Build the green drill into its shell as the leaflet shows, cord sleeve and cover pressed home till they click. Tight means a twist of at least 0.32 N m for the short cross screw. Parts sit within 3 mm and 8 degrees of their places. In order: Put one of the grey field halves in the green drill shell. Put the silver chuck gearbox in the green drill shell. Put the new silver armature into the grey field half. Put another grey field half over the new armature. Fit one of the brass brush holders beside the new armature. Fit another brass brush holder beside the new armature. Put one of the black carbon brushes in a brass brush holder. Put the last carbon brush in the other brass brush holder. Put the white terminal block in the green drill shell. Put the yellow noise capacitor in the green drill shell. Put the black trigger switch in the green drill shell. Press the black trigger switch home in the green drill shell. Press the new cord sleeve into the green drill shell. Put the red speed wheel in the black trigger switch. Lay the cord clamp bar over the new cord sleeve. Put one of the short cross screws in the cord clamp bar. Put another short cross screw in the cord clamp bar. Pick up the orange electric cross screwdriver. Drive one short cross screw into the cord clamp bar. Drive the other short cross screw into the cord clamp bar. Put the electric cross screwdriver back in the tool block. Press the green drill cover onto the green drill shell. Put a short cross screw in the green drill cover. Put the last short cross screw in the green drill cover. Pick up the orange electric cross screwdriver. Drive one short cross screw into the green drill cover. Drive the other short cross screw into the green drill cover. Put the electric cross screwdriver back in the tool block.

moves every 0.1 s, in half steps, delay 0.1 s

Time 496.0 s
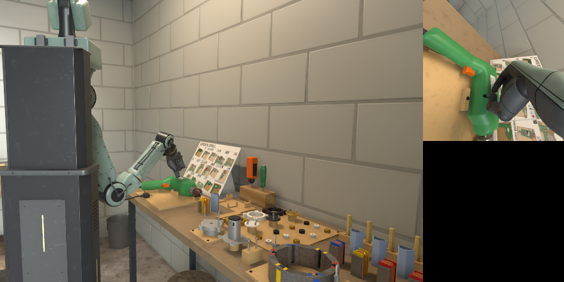C505 R457582634536593511491492599000t523544628i525565631m508553583r486549573e397580547

R500514500500500500500
R500508500
hold
hold
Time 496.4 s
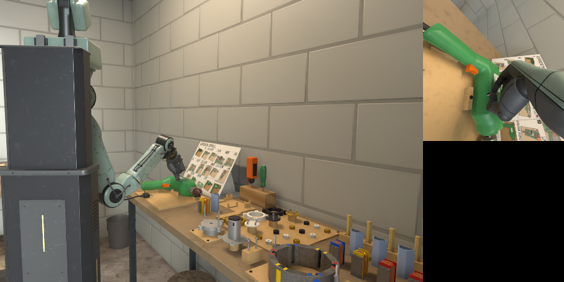C505 R458585634536593511491492599000t523544628i525565631m508553583r486549573e396580545

hold
Rt500501500i500499500
Rt499500500i500499500
Rt500499500i500501500
hold
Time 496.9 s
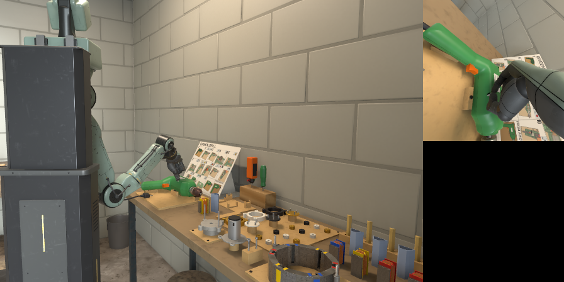C505 R458585634536593511491492599000t523544628i525565631m508553583r486549573e396580545

Rt501498500i500503500m500500501r500500501
Rt500495500i499507499m500500503r500499503
Rt499493500i498509499r500499504
Ri499507500m500500503r500500504
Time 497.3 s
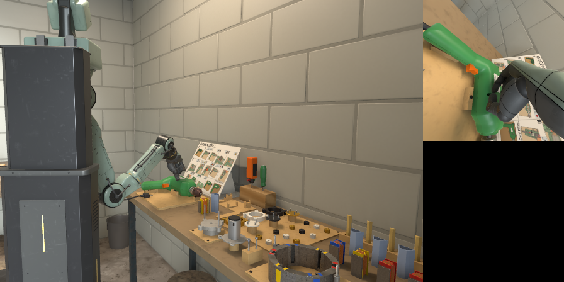C505 R458585634536593511491492599000t523541628i525569631m508552584r486549575e396580545

Rt499498500m500500503r500500503
Rt500500501
Rm500500502r500500501
Rm500500502
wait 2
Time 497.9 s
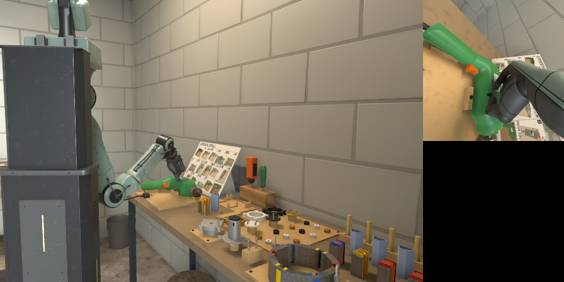C505 R458585634536593511491492599008t522537629i524576631m508552589r486549579e396580545

R500490500
R502480498
R513468495
R526462491
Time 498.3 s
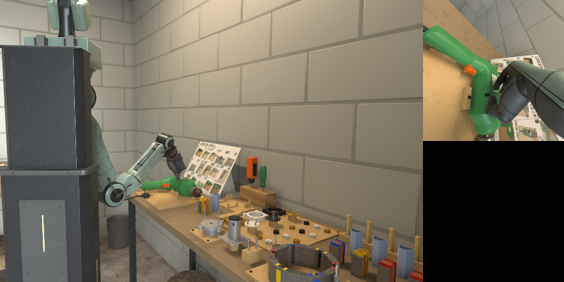C505 R458582633536593511491492599008t522537629i524576631m508552590r486549579e397580546

R540464486
R551470482
R542478486
R524486491
